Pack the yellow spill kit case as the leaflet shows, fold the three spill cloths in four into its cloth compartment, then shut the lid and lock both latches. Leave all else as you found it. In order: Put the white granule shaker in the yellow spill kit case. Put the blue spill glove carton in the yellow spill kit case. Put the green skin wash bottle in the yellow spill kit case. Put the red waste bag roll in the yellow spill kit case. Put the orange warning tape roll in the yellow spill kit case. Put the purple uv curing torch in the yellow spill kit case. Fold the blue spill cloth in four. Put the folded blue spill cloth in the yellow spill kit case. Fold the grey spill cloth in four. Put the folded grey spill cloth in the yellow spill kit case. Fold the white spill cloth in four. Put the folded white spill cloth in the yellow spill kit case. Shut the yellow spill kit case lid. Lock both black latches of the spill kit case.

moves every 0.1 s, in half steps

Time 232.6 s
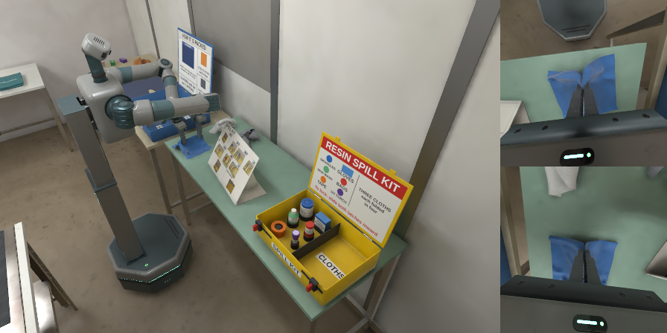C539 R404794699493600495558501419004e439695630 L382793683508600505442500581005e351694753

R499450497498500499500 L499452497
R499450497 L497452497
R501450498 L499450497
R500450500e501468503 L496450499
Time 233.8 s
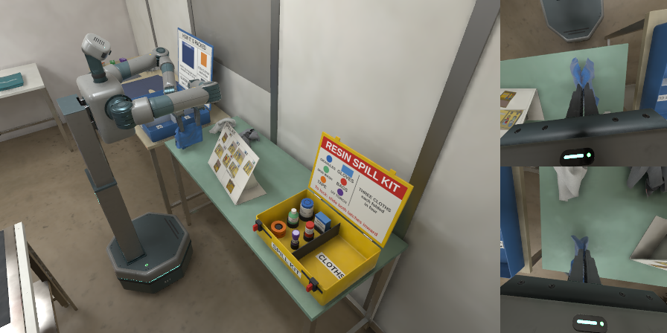C539 R404770699493600495558500419004e441680628 L382770683507600505442500582005e350677755

R498460499 L497460497
R500470500 L497470497
R500478500 L499478497
hold
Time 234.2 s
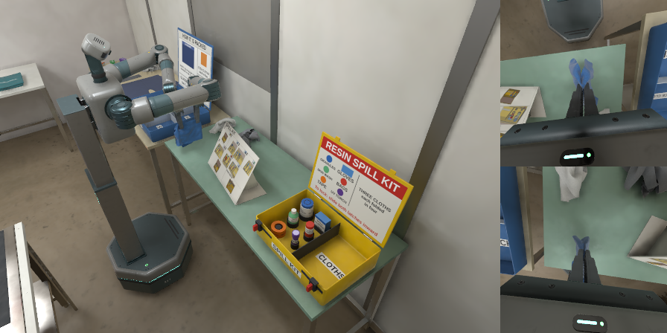C539 R404765700493600494558500419004e441677628 L382765683507600505442500582005e350673755

R501494498
L496498499
hold
hold
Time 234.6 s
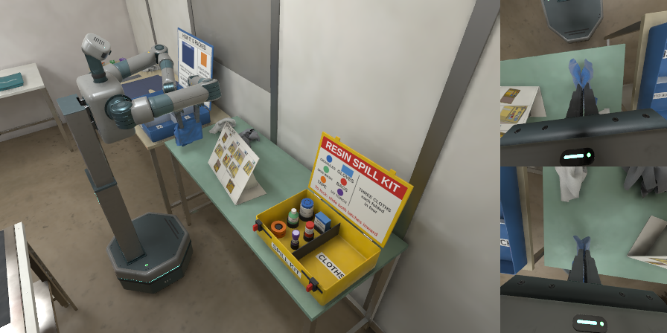C539 R404765699493600494558500419004e441676627 L382765683507600505443500582005e349672755

hold
hold
hold
hold
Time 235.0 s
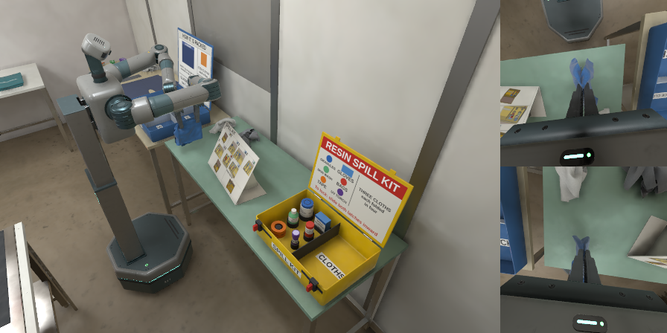C539 R404765699493600494558500419004e441676627 L382765683507600505443500582005e349672755

hold
hold
hold
hold
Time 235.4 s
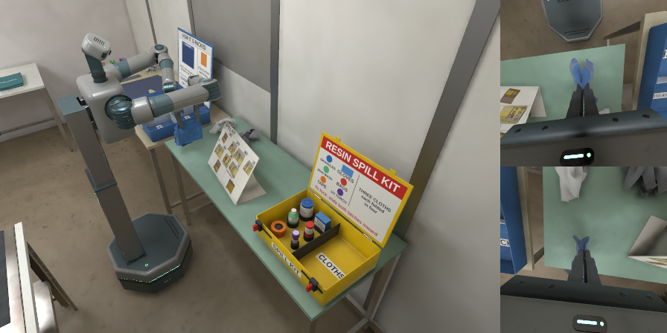C539 R404765699493600494558500419004e441676627 L382765683507600505443500582005e349672755

hold
hold
R500492500 L498492499
R502480501 L500482500
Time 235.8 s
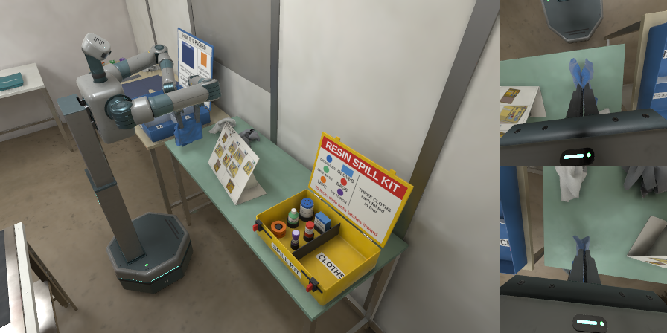C539 R404764699493600494558500419004e441676627 L382764683507600505442500582005e349672755

R503460503 L502462501
R507442505 L505442504e489454502
R511420506 L507420505
R513404506 L511404506
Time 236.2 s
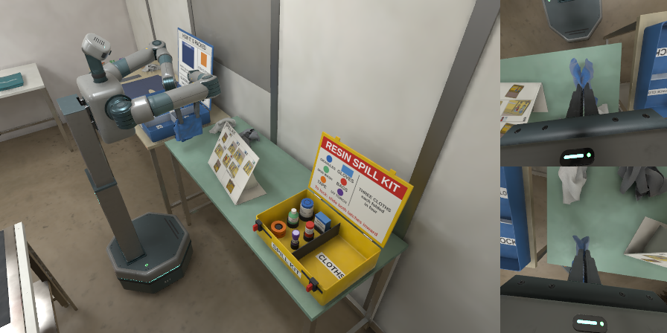C539 R406755700493600494558500419004e441672627 L383755684507600505442500582005e348666755

R513396506 L511396506
R512390508 L513392506
R513390506500502500500 L510392508
R512390508 L512390508e473432497
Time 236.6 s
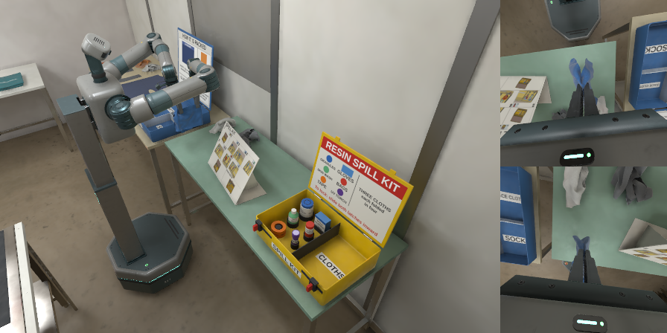C539 R408737702493600495558500418004e441662626 L385737685507600505442500582005e344654756

R512390508 L510390508
R512390508 L510392508502498501500
R513390506501500498500 L511392506
R513392506 L510394508
